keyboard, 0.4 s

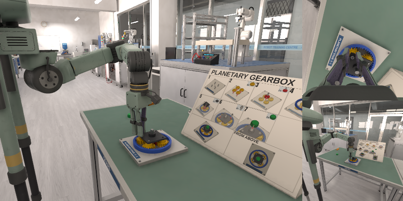R -41 293 647, 0 100 0, 58 0 81, 18. Base. Camera 354, 0 27 96, 100 0 0

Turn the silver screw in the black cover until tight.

> a1 s5 q49
